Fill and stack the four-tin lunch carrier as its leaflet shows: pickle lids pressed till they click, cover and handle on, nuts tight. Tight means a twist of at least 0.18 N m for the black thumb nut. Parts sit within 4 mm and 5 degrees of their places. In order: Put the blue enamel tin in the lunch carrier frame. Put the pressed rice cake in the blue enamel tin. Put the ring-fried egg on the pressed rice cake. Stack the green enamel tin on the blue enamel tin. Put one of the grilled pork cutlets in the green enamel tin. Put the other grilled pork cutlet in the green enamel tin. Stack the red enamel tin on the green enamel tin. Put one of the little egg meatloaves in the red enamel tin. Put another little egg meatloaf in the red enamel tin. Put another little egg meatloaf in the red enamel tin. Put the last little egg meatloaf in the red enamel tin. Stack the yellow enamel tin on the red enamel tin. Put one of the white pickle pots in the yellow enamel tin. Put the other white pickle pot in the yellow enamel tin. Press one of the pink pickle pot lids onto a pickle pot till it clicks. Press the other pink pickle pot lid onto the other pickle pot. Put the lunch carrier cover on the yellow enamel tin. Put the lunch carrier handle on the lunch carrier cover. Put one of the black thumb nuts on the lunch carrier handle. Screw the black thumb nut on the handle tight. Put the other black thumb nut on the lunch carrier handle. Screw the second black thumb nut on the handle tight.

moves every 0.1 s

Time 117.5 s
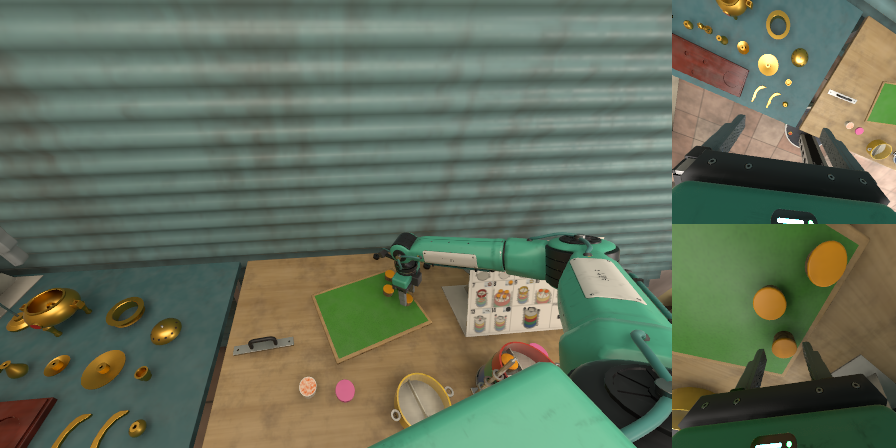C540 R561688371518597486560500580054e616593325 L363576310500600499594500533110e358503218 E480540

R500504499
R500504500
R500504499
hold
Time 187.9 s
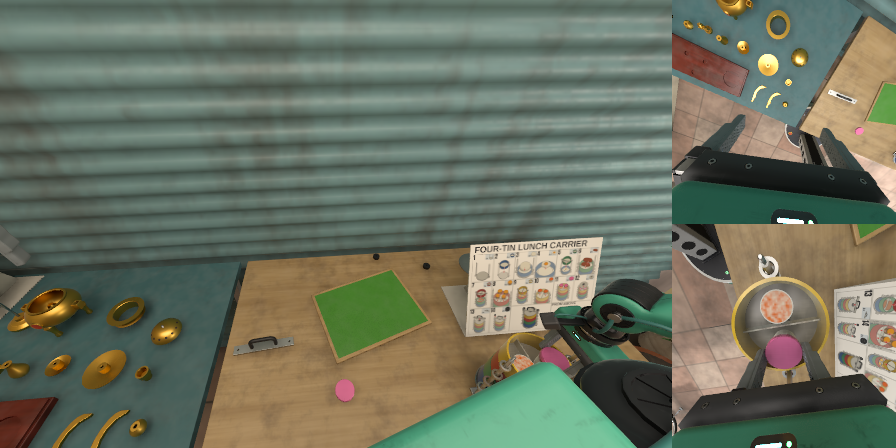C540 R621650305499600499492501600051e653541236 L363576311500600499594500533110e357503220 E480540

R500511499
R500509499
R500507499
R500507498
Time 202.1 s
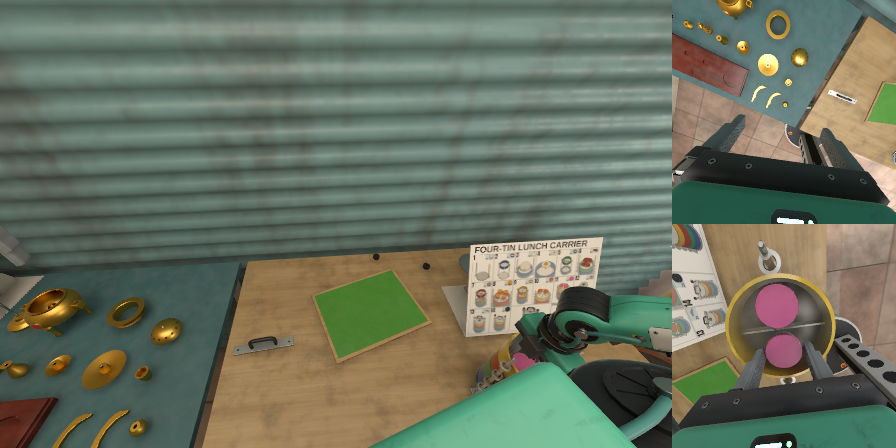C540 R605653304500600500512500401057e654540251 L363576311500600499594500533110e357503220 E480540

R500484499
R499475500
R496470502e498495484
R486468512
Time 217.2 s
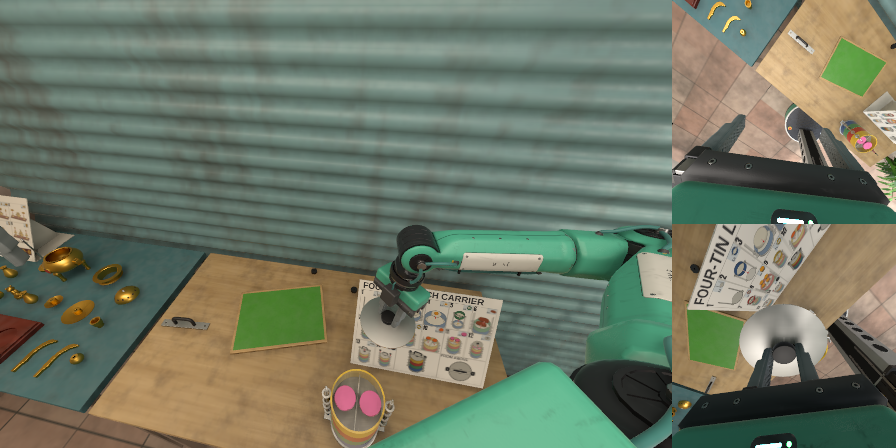C540 R529641324487599490561501421032e630580317 L363576311500600499594500533110e358502219 E480540

R470501447499496501500
R471508449499496500500
R473519451500496500500
R478529460500497500500
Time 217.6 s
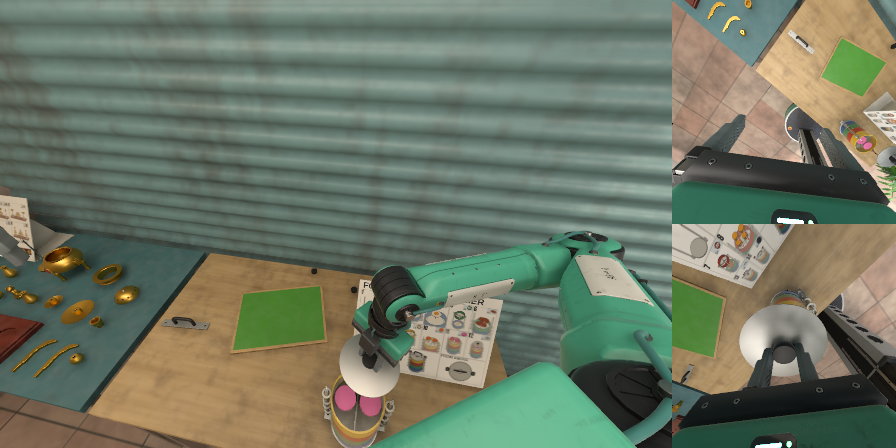C540 R516647302487599489566501425032e617591326 L363576311500600499594500533110e358502219 E480540

R486538472500498500500
R493537484500499501500
R498527493e497512496
R500515497
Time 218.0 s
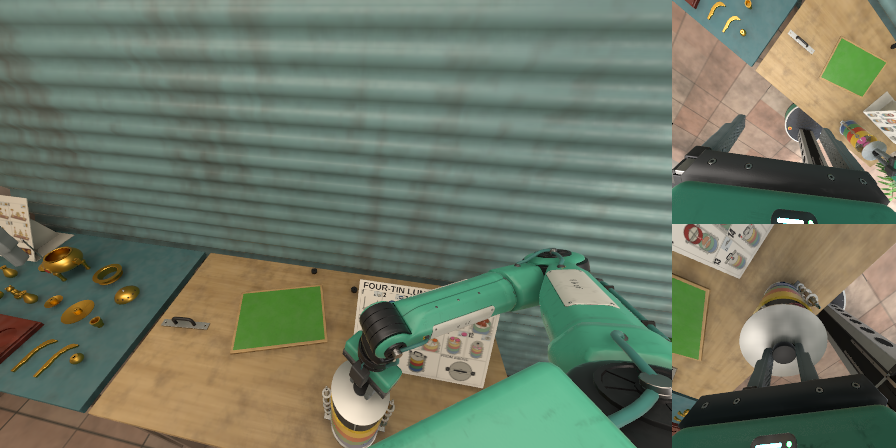C540 R513661296487598489567501425032e611602325 L363576310500600499594500533110e358502219 E480540

R501505499
hold
hold
hold
hold
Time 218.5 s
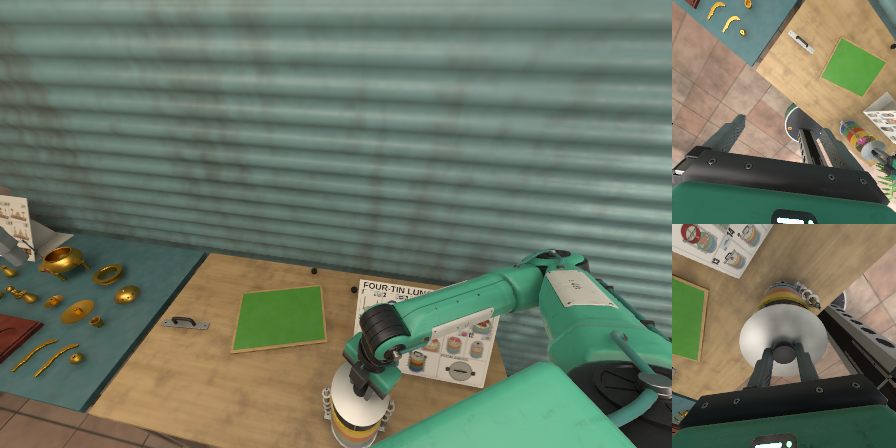C540 R513662296487598489567501425032e611602325 L363576311500600499594500533110e358502219 E480540

hold
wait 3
R500505498500500499500
R499511497
R499515497
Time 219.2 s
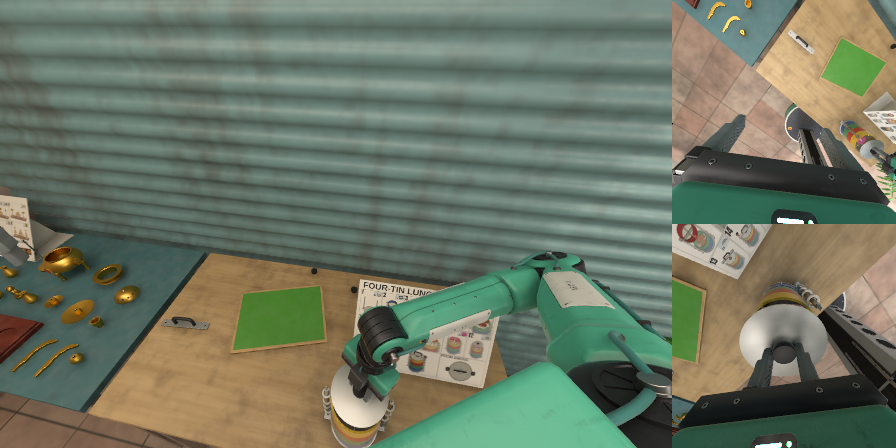C540 R513665296488599489567500425032e610604325 L363576311500600499594500533110e358502219 E480540

R500519499
R501520499
R501518499
R501513499
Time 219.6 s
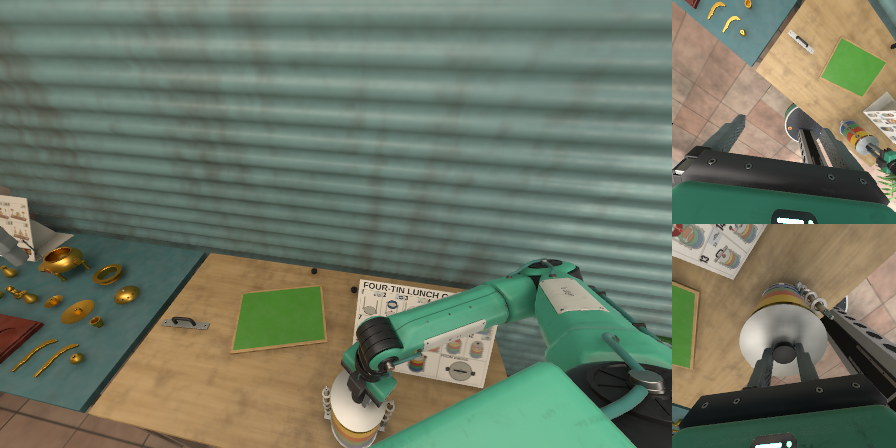C540 R512673296488599489567500425032e609608323 L363576311500600499594500533110e358502219 E480540

R501508499
hold
R501500499500500500511
hold
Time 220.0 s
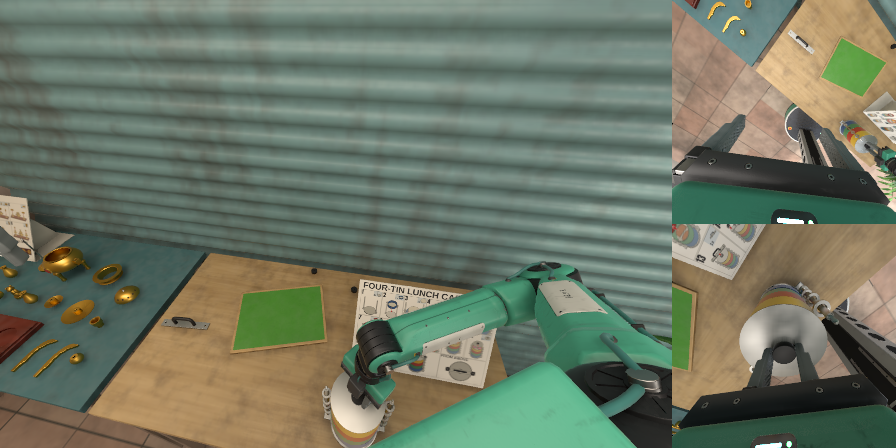C540 R513676296487599489567500425032e610609322 L363576311500600499594500533110e358502219 E480540

R501500499
hold
hold
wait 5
R501493500e498494504
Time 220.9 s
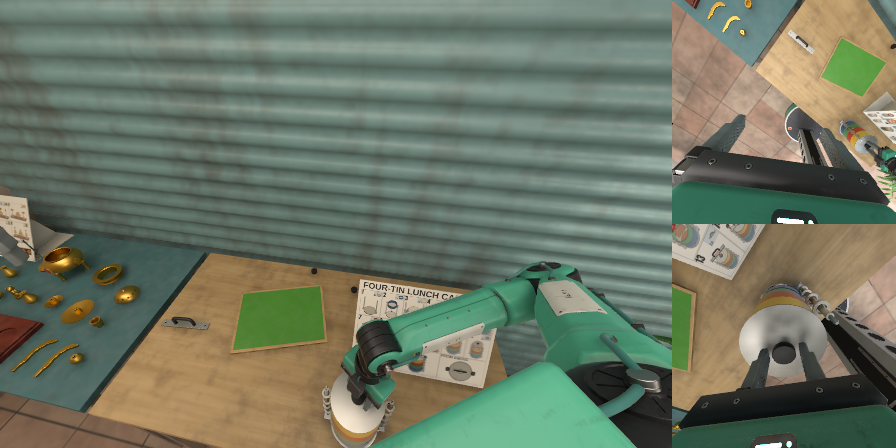C540 R513675296488599489567500425043e610609322 L363576311500600499594500533110e358502219 E480540

R500485501
R500475510
R499466520501500499500
R498462530502500498500
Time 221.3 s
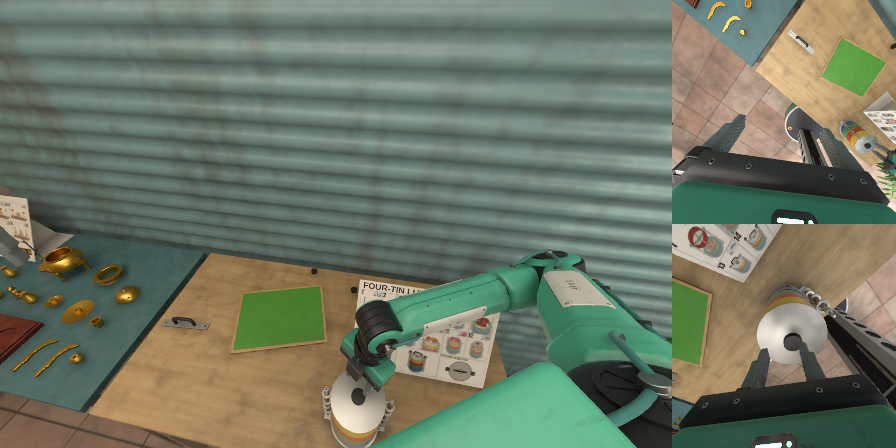C540 R512663302488599490567500425043e610603325 L363576311500600499594500533110e358502219 E480540

R498462539502500497500e496474516
R497463544502500497500e495473516
R497463544502500498500e495476513
R497463544502500498500e494478512
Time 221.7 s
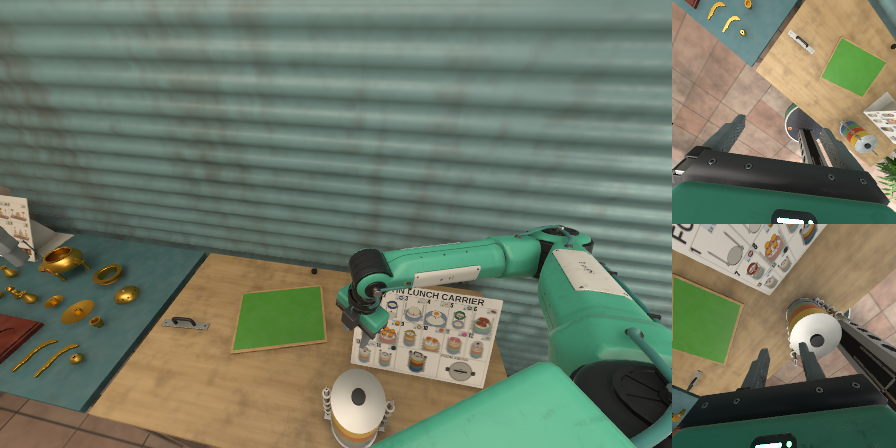C540 R511647322492599493567500425043e609592331 L363576310500600499594500533110e358502219 E480540

R498464543503500497500e492479512
R497464543503500497500e491480512
R497464544503500498500e490481511
R497464544502500498500e489481511
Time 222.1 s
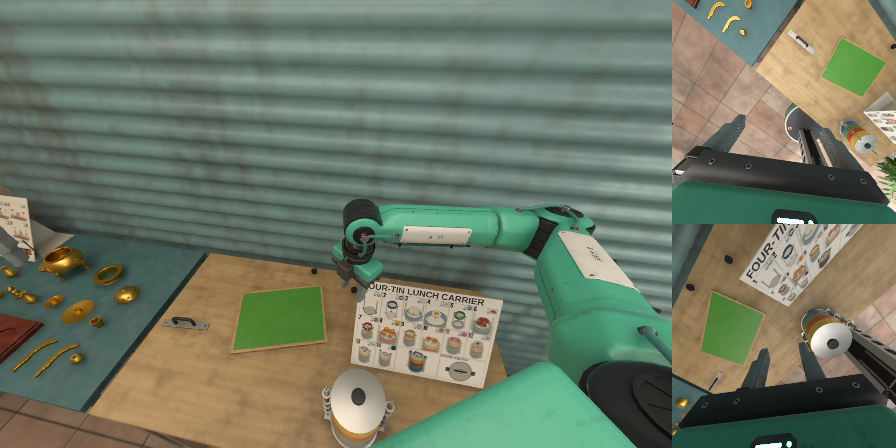C540 R509631342496600496567500426043e605583336 L363576310500600499594500533110e358502218 E480540

R497464544502500497500
R498468539503500497500
R498471534
R499479524502500499500
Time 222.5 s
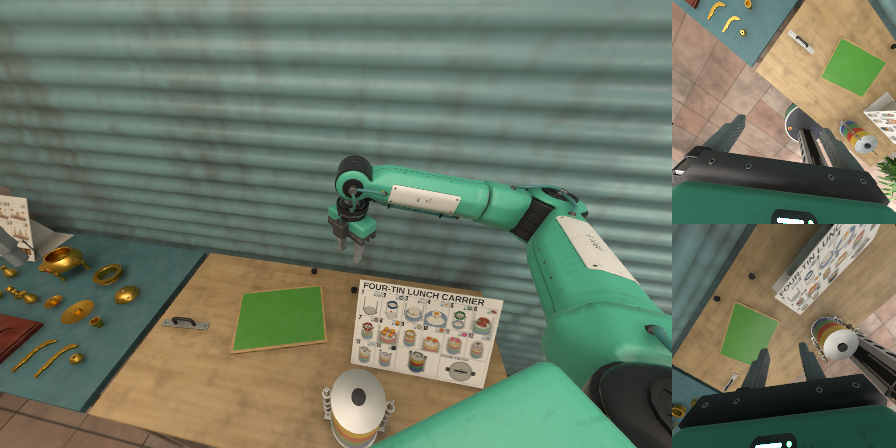C540 R508617358499600499567500426043e600575340 L363576310500600499594500533110e358502218 E480540

R500487514
R500494505
hold
R501499499
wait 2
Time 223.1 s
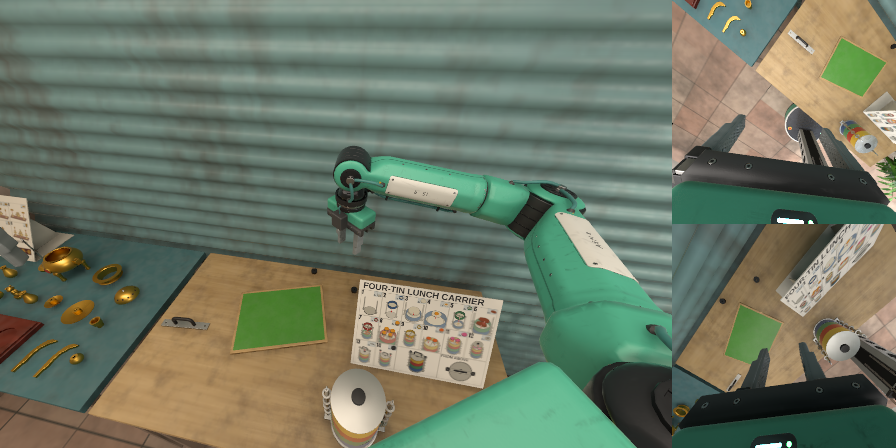C540 R508615361500600500567500426043e599574341 L363576310500600499594500533110e358502218 E480540

hold
B500501497
B501504490
B503508479
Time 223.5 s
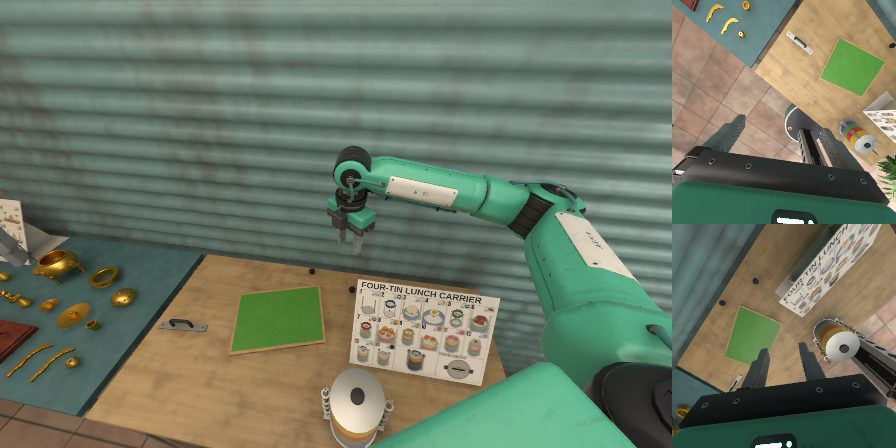C540 R508615361500600500567500426043e598574343 L363576310500600499594500533110e358502217 E480540

B505511468
B506515458
B507519448
B508521441
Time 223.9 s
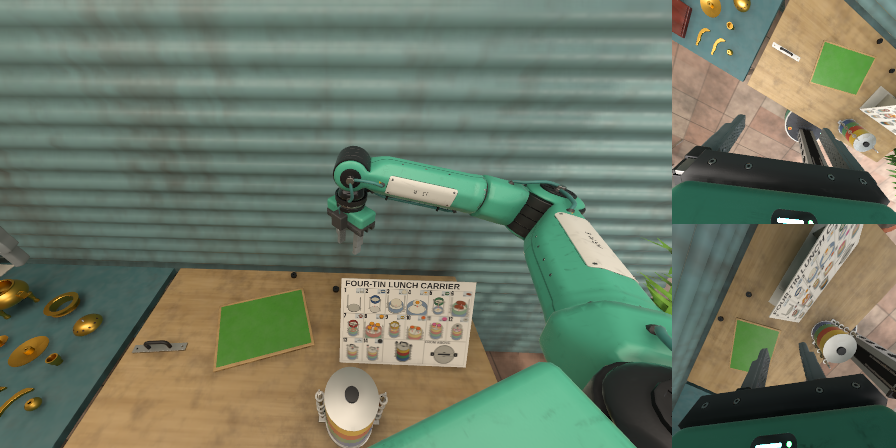C540 R508615361500600500567500426043e597574344 L363576310500600499594500533110e359502215 E480540

B509523434
B510525429
B511526425
B512527424
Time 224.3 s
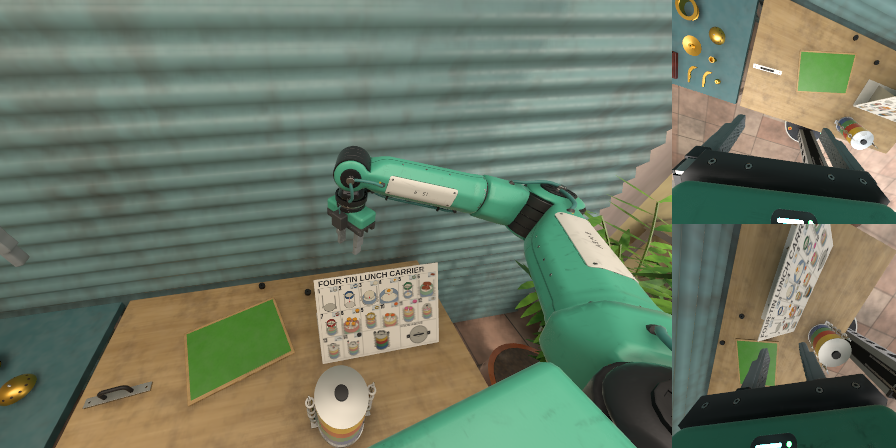C540 R508615361500600500567500426043e596574345 L363576310500600499594500533110e359502214 E480540

B512527423
B511527424
B510525429
R502499498 B510523434
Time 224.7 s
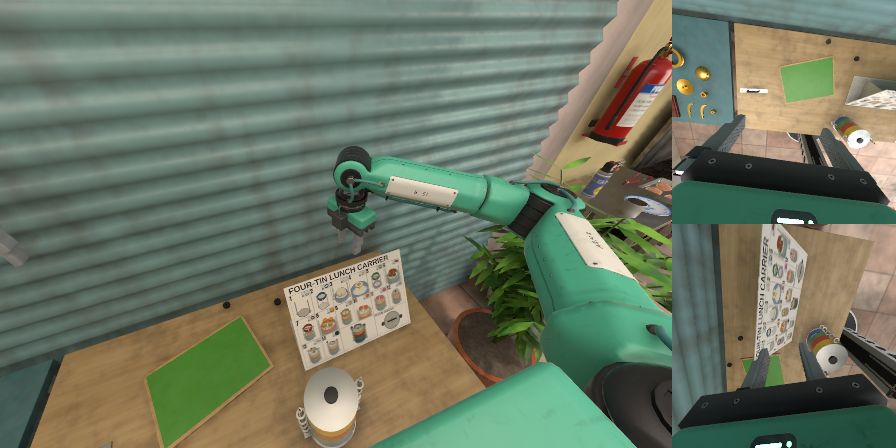C540 R508615361500600500567500426043e597574344 L363576310500600499594500533110e360502215 E480540

B509521440
B507519447
B506516456
B505512466
